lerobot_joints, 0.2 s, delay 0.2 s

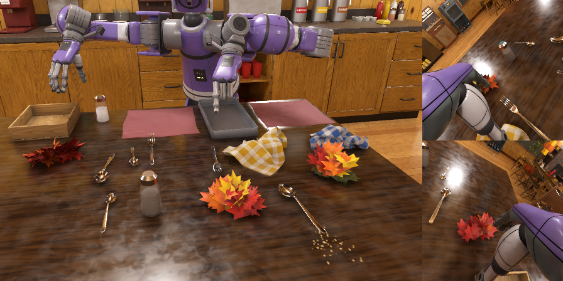R joints 131 79 -79 123 74 -77 46, 497 -297 950, 0 0 -100, 100 0 0, 96, tips 15 -12 123, 21 106 124, 4 106 125, -13 107 122. L joints 129 64 -80 126 67 -82 62, 510 209 934, 0 0 -100, -100 0 0, 72, tips 15 12 123, 15 -105 124, 6 -44 75, -10 -40 67. Torso joints 292. Base. Camera 1397 418 1258, -87 -24 -44, -26 97 0
{"right_j1.pos": 131.1, "right_j2.pos": 78.6, "right_j3.pos": -79.4, "right_j4.pos": 123.2, "right_j5.pos": 74.0, "right_j6.pos": -77.0, "right_j7.pos": 45.8, "right_grip.pos": 100, "right_thumb_x.pos": 14.9, "right_thumb_y.pos": -12.0, "right_thumb_z.pos": 123.1, "right_index_x.pos": 21.1, "right_index_y.pos": 105.6, "right_index_z.pos": 124.2, "right_middle_x.pos": 3.9, "right_middle_y.pos": 106.3, "right_middle_z.pos": 125.3, "right_ring_x.pos": -12.6, "right_ring_y.pos": 106.7, "right_ring_z.pos": 121.6, "left_j1.pos": 128.9, "left_j2.pos": 64.4, "left_j3.pos": -80.1, "left_j4.pos": 125.8, "left_j5.pos": 66.8, "left_j6.pos": -82.1, "left_j7.pos": 61.8, "left_grip.pos": 75, "left_thumb_x.pos": 15.2, "left_thumb_y.pos": 12.3, "left_thumb_z.pos": 123.0, "left_index_x.pos": 15.5, "left_index_y.pos": -105.4, "left_index_z.pos": 123.8, "left_middle_x.pos": 6.1, "left_middle_y.pos": -44.0, "left_middle_z.pos": 74.8, "left_ring_x.pos": -9.9, "left_ring_y.pos": -40.1, "left_ring_z.pos": 67.2, "t1.pos": 292.0, "forward.pos": 0.0, "left.pos": 0.0, "turn_left.pos": 0.0}

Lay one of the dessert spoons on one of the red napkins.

{"right_j1.pos": 131.1, "right_j2.pos": 78.6, "right_j3.pos": -79.4, "right_j4.pos": 123.2, "right_j5.pos": 74.0, "right_j6.pos": -77.0, "right_j7.pos": 45.8, "right_grip.pos": 100, "right_thumb_x.pos": 14.9, "right_thumb_y.pos": -12.0, "right_thumb_z.pos": 123.1, "right_index_x.pos": 21.1, "right_index_y.pos": 105.6, "right_index_z.pos": 124.3, "right_middle_x.pos": 3.9, "right_middle_y.pos": 106.3, "right_middle_z.pos": 125.3, "right_ring_x.pos": -12.6, "right_ring_y.pos": 106.7, "right_ring_z.pos": 121.6, "left_j1.pos": 128.1, "left_j2.pos": 66.0, "left_j3.pos": -80.1, "left_j4.pos": 124.0, "left_j5.pos": 66.8, "left_j6.pos": -79.0, "left_j7.pos": 55.3, "left_grip.pos": 52, "left_thumb_x.pos": 15.3, "left_thumb_y.pos": -4.8, "left_thumb_z.pos": 124.4, "left_index_x.pos": 15.6, "left_index_y.pos": -88.5, "left_index_z.pos": 125.5, "left_middle_x.pos": 6.2, "left_middle_y.pos": -43.9, "left_middle_z.pos": 74.5, "left_ring_x.pos": -9.8, "left_ring_y.pos": -40.2, "left_ring_z.pos": 65.8, "t1.pos": 292.0, "forward.pos": -0.3, "left.pos": 0.0, "turn_left.pos": 0.0}
